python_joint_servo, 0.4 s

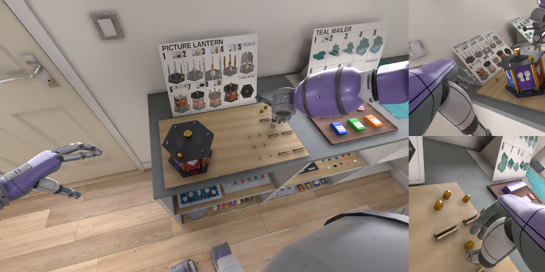R joints 94 67 -124 95 -141 63 -56, 415 -471 859, 0 0 -100, 39 -92 0, 26, tips 15 26 124, 24 67 125, 6 67 125, -10 40 66. L joints 4 32 17 119 85 -72 -35, 366 207 993, 12 -45 -88, -67 62 -40, 96, tips 15 12 123, 21 -106 124, 4 -106 125, -13 -107 122. Torso joints 515. Base. Head -21 55. Camera 100 -25 1400, 54 -20 -82, -35 -94 0
right.servo_j([1.640, 1.168, -2.157, 1.650, -2.454, 1.095, -0.984])
right.gripper.move(0.026)
right.move_thumb(0.015, 0.026, 0.124)
right.move_index(0.024, 0.067, 0.125)
right.move_middle(0.006, 0.067, 0.125)
right.move_ring(-0.010, 0.040, 0.066)
left.servo_j([0.062, 0.564, 0.288, 2.078, 1.482, -1.255, -0.611])
left.gripper.move(0.096)
left.move_thumb(0.015, 0.012, 0.123)
left.move_index(0.021, -0.106, 0.124)
left.move_middle(0.004, -0.106, 0.125)
left.move_ring(-0.013, -0.107, 0.122)
torso.move(0.515)
base.move(0.000, 0.000, 0.000)
head.move(-0.359, 0.956)

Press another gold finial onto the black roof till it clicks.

right.servo_j([1.602, 1.140, -2.157, 1.610, -2.466, 1.067, -0.957])
